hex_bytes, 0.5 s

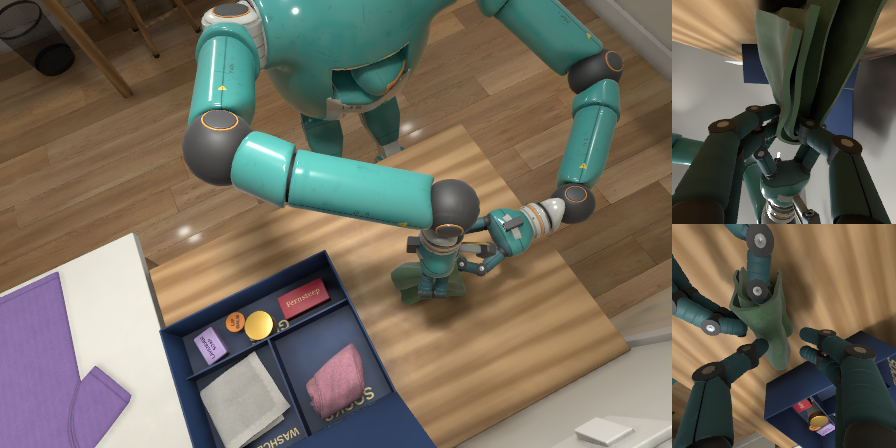R 97 715 197, 0 100 -9, -8 -9 -99, 34, tips 0 -26 145, 12 25 146, -12 25 147. L 137 729 230, -93 13 -35, 35 -1 -94, 7, tips 0 13 145, 12 -12 147, -12 -10 147. Base. Camera 852, -9 92 38, 100 9 0

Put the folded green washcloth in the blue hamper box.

7BF7BB81B87396572FA728007BF7FF8008427FF8008427FF800800800800800800F2D800800800800800800800800800800800800
